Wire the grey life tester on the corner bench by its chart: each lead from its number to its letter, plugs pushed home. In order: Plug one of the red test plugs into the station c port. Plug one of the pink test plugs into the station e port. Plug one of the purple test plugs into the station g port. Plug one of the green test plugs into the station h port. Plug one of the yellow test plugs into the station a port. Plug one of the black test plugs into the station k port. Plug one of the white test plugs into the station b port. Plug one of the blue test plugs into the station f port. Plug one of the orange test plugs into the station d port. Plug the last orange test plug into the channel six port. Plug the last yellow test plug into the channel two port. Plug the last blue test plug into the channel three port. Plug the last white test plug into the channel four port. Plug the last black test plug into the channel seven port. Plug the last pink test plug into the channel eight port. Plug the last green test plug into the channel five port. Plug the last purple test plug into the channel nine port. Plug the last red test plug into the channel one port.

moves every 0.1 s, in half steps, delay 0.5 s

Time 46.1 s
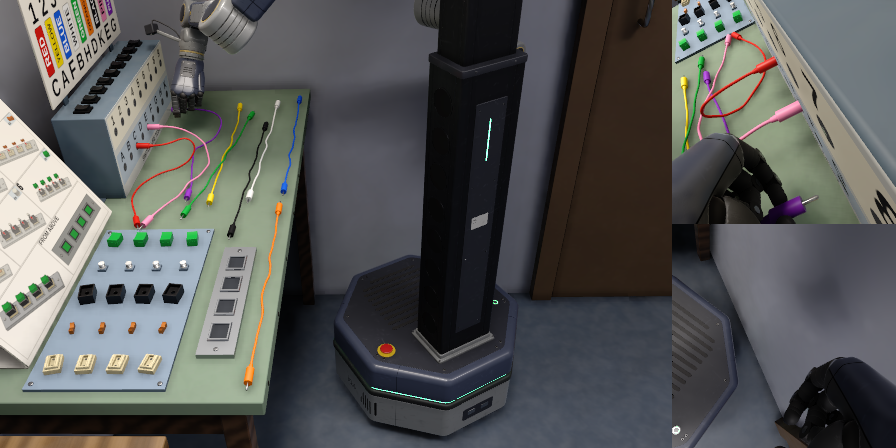C535 R603704636523586455460550577009t518530607i518565608m506543574r490540566l479539560e558604598 L401671624477596514500486599001t518465606i518443608m506455563r490457556l478458551e448601578

L488498500500494500500
hold
Lt502493497i502508496
Lt502491496i502509495
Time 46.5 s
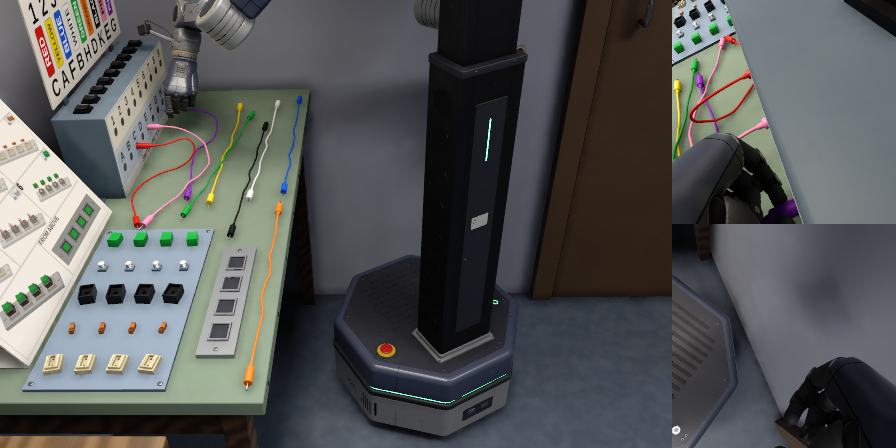C535 R603704636523586455460550577009t518530607i518565608m506543574r490540566l479539560e558604598 L398671624477596514499486599001t518465606i518443608m506455563r490457556l478458551e446600580

Lt502490495i502511494
L496498500500498500500t503484492i503516490l500500501
L494498499500496500500t504477485i505522483
L492496498500494500500t505476485
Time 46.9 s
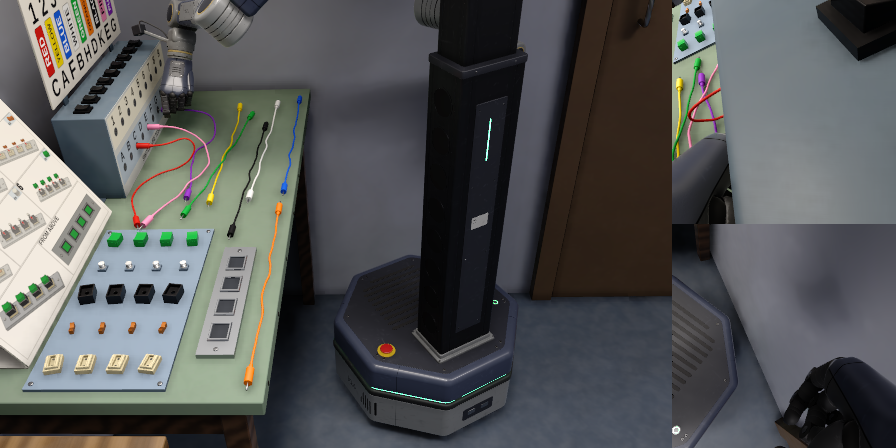C535 R603704636523586455460550577009t518530607i518565608m506543574r490540566l479539560e558604598 L396671624477596513496486599001t517465605i518443608m506455563r490457556l478458551e446599582

L492496498500494500500t505475484i506523483
L491496500500494500500
L488496498500494500500t505475483
L485498498500492500500
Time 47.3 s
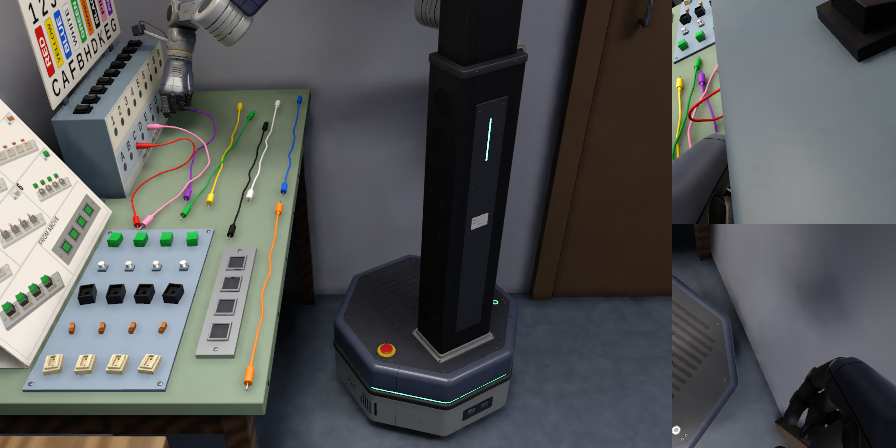C535 R603704636523586455460550577009t518530607i518565608m506543574r490540566l479539560e558604598 L396671624477597513495486599000t517465605i519444607m506455563r490457556l478458551e446599583

L481498496500490500500
L479496497500490500500
L479498497500490500500
L478496499502492501500
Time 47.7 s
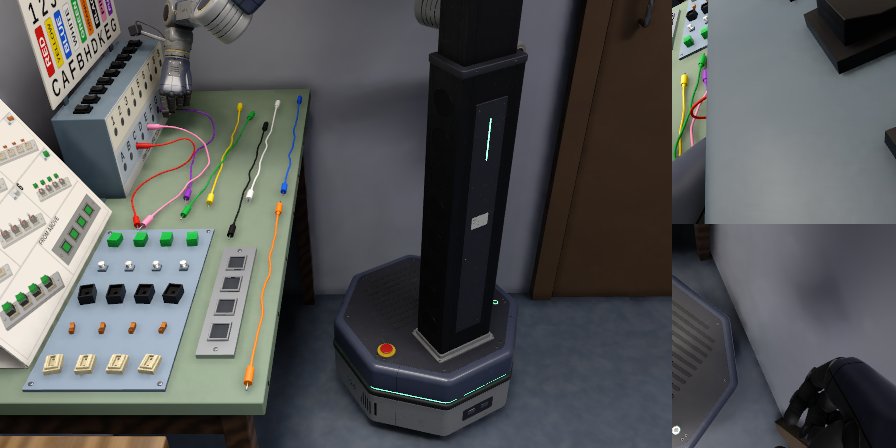C535 R603704636523586455460550577009t518530607i518565608m506543574r490540566l479539560e558604598 L395671624477597512491486599000t516464605i519443608m506455563r490457556l478458551e445598585

hold
Lt508476483i506524481
L482498499499500502500
hold
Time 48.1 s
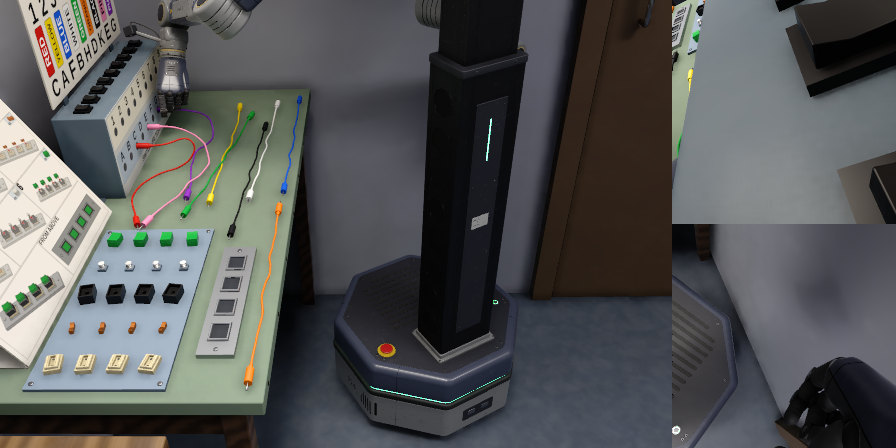C535 R603704636523586455460550577009t518530607i518565608m506543574r490540566l479539560e558604598 L393671624478597510485486598000t515464605i518443608m506455563r490457556l478458551e444597587

hold
L494498499t505486492i503515491e496494495
L505498499t500499499i500502499e499498490
L507500499t500501500i500499500
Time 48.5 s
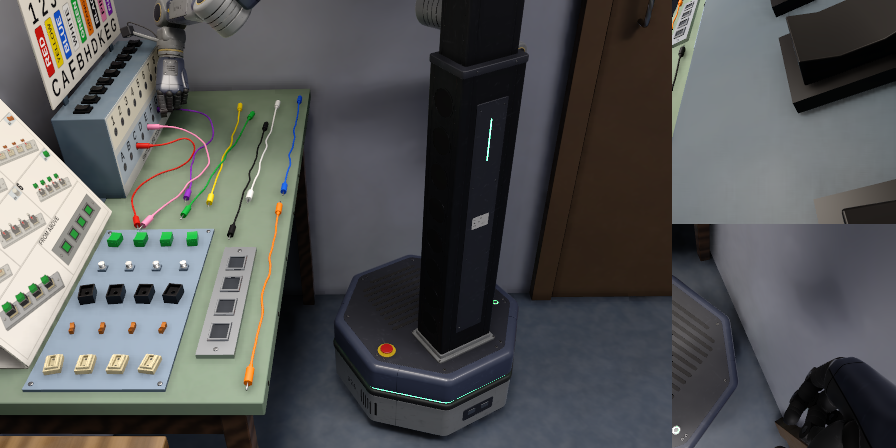C535 R604704636523587455460550577009t518530607i518565608m506543574r490540566l479539560e558604598 L393671624478597510481486597000t513463605i518443608m506455563r490457556l478458551e444597589

L507498499t500502500i500498500
L515486497501502498500t500504500i500497500
L524472498500506500500t500507500i499494499m500501502r500501502l500500501
L532466497498516499500t503505501m500501506r500502503l501502503
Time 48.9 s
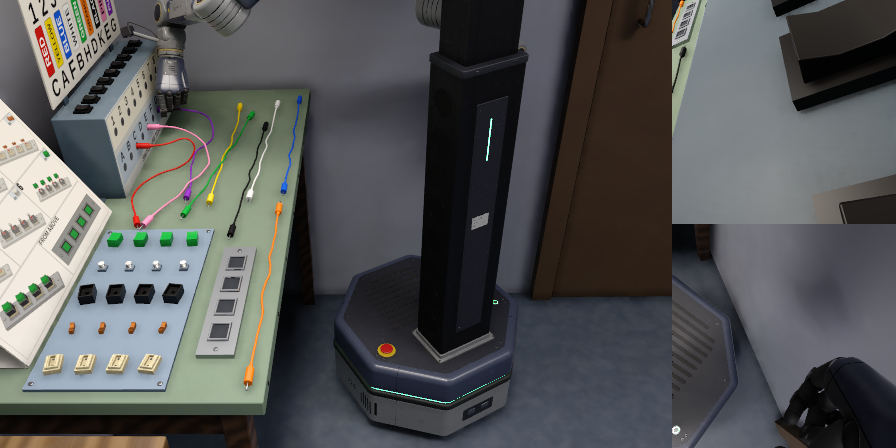C535 R603704636523586455460550577009t518530607i518565608m506543574r490540566l479539560e558604598 L393671624477597509481486597000t513463605i519443608m506455563r490457556l478458551e444597588

L534468496497526501500t504502501r500502507l500501503
L539472497497540501500i500499500m500500506r500501504l501501505e507504451
L543476497496550500500t502500500m500500506r500500504e508500445
L547484499495556501500r500500502l500500503e512500447
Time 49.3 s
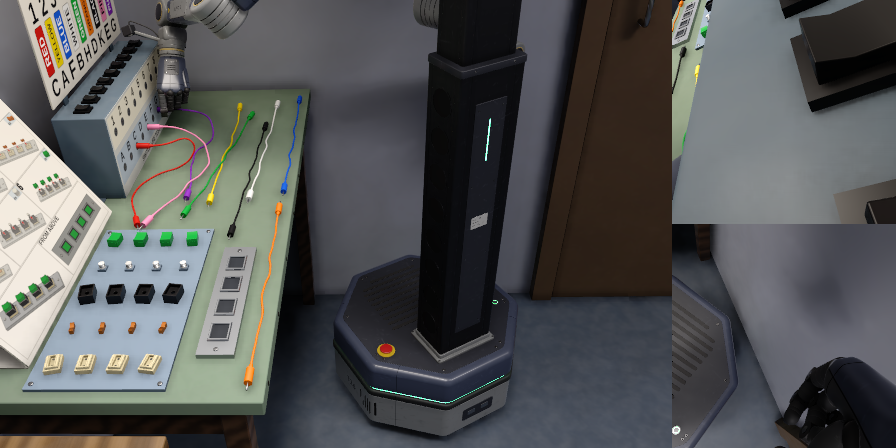C535 R603704636523586455460550577009t518530607i518565608m506543574r490540566l479539560e558604598 L395669624477597510482486597004t513467605i518439608m506456563r490457556l478458551e444597585

L547494502496560502500r500500502l500500502e513498450
L547502506496560502500r500500502e509494452
L544508507496560502500i500501500e506490457
L544512507496560502500r500501501e503484458
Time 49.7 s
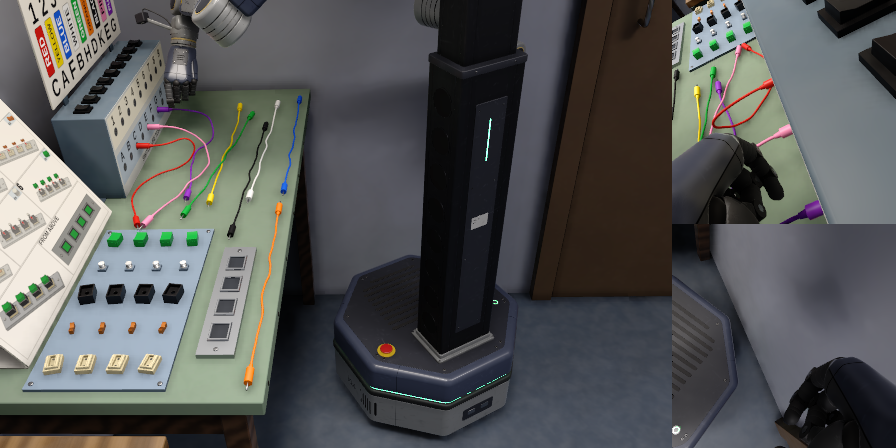C535 R603704636523586455460550577009t518530607i518565608m506543574r490540566l479539560e558604598 L402663624480597513506488599010t516470606i518435607m506457570r490459562l478460556e446598574

L544512507496560502500r500501501l501501501e500478459
L544512507498560503500e498474462
L544512507498560503500e495470465
L544512507498560503500e490466469
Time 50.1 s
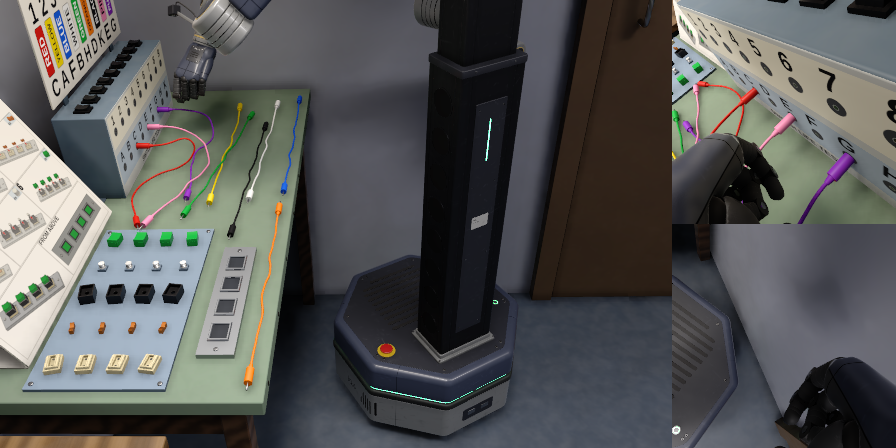C535 R603704636523586455460550577009t518530607i518565608m506543574r490540566l479539560e558604598 L412662625485597518549492587010t517471606i518435607m506457574r490459565l478460559e448597564

L544512507500560504500e487462474
L548514509500560504500e487464479
L552516509500560504500e487468486
L554516510501554503500e490474494
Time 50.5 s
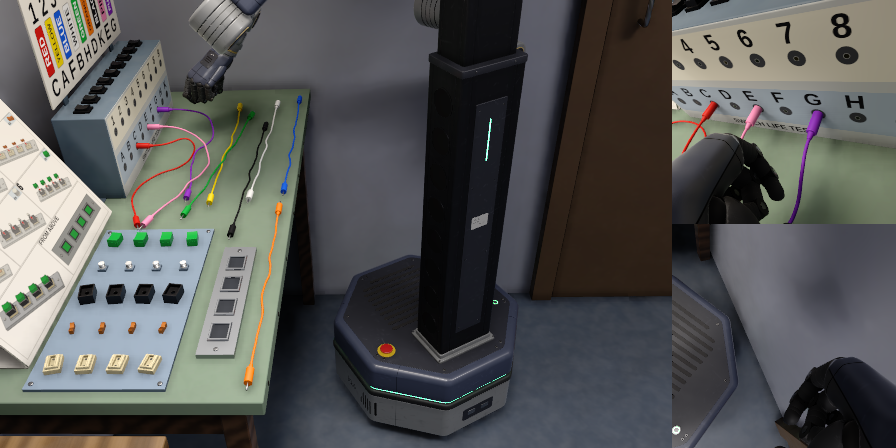C535 R603704636523586455460550577009t518530607i518565608m506543574r490540566l479539560e558604598 L422665626492597521582495556010t517471606i518435608m506457574r490460566l479461560e448592556

L552516509501546503500e492482498
L543514509501534503500
L531510506502524501500
L517506503502512501500
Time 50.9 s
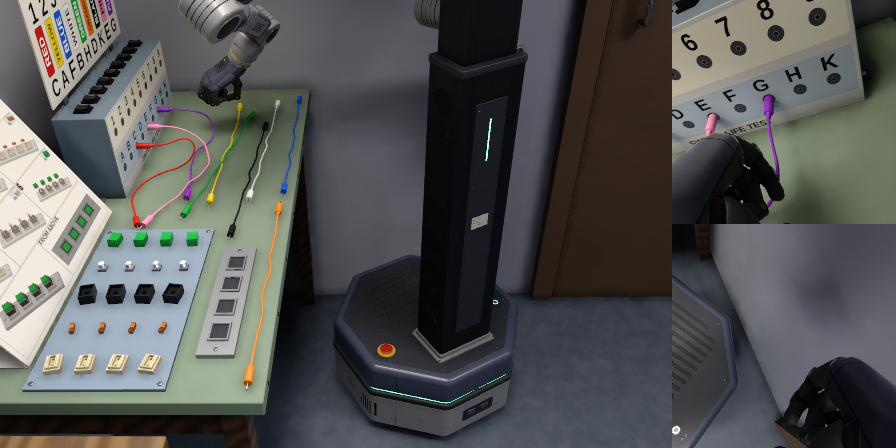C535 R603704636523586455460550577009t518530607i518565608m506543574r490540566l479539560e558605598 L432669628499598522599498514010t517471606i518435608m506457574r490460566l479461560e445584552

hold
L503498499500500500500
L502498501
hold
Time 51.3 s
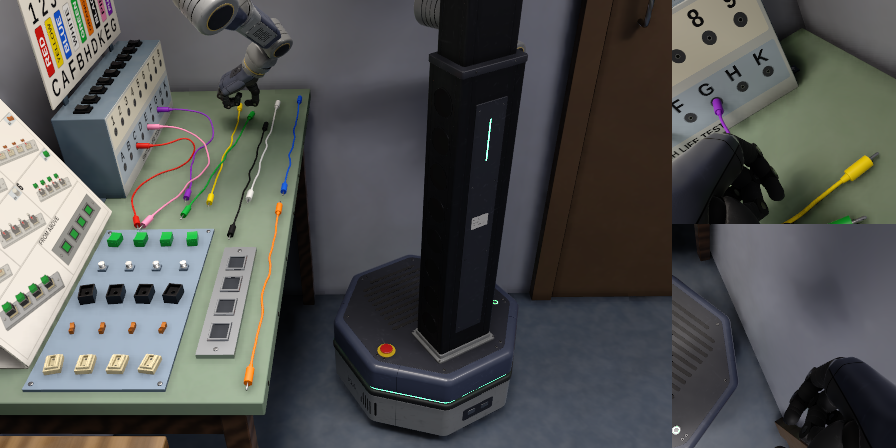C535 R603704636523586455460550577009t518530607i518565608m506543574r490540566l479539560e558604598 L442672630504597522598500483010t517471606i518435608m506457574r490460566l479461560e444582552

L504508509
L504518516500502500500
L506526522
L508530523500502500500
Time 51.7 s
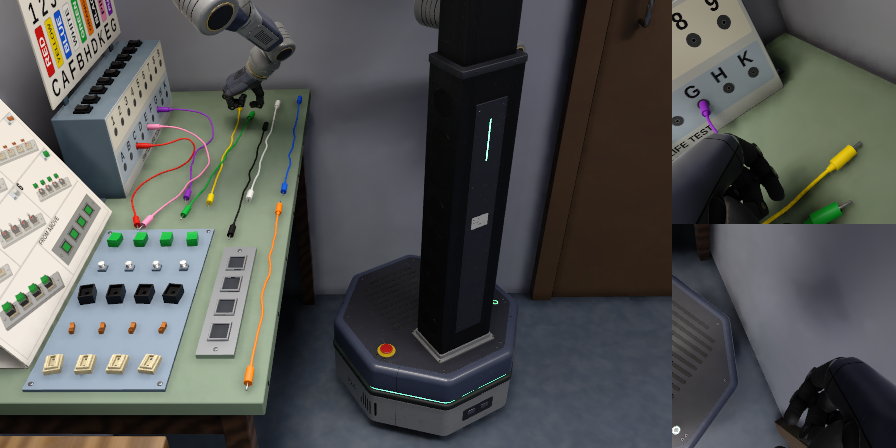C535 R603704636523586455460550577009t518530607i518565608m506543574r490540566l479539560e558604598 L443673630504597522598501479010t517471606i518435608m506457574r490460566l479461560e444582552

L505528519
L505524512500502500500e501516519
L503522506
L502520501
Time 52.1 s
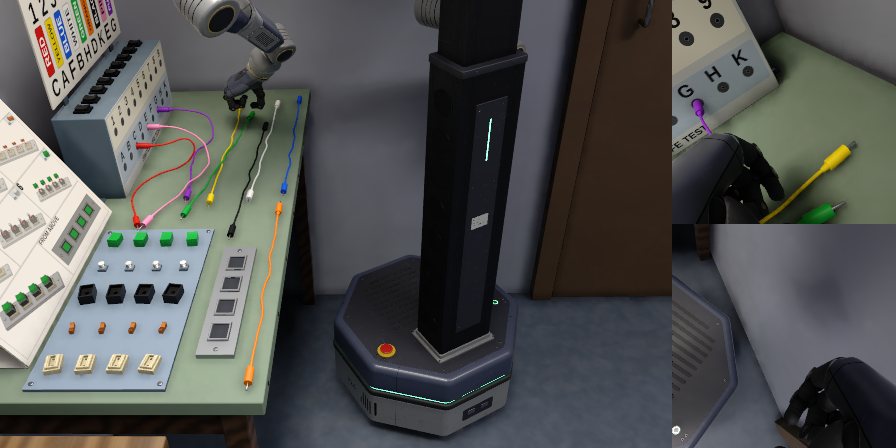C535 R603704636523586455460550577009t518530607i517565608m506543574r490540566l479539560e558604598 L443676633504597522598501478010t517471606i518435608m506457574r490460566l479461560e444586554

L503512499
hold
L503500499
Lt501500501
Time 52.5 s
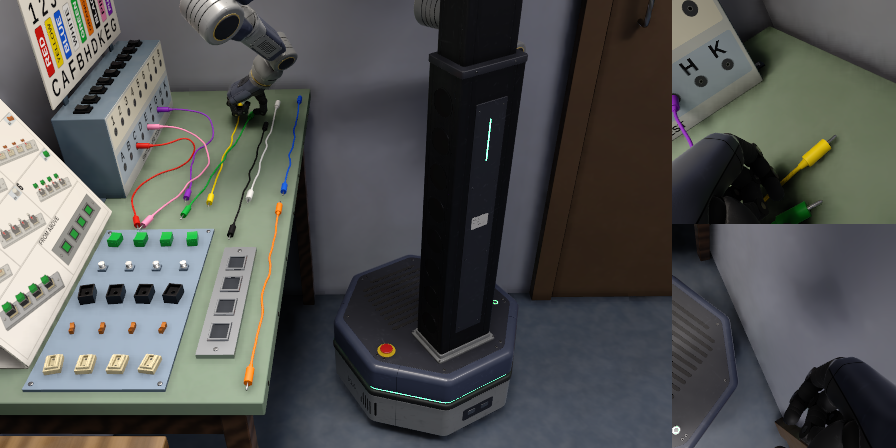C535 R603704636523586455460550577009t518530607i518565608m506543574r490540566l479539560e558604598 L444682636505597522597500477010t517471606i518435608m506457574r490460566l479461560e445590558

Lt501497501i501504500
Lt500496500i500505500
Lt500496500i500505500
Lt500497500i500505500
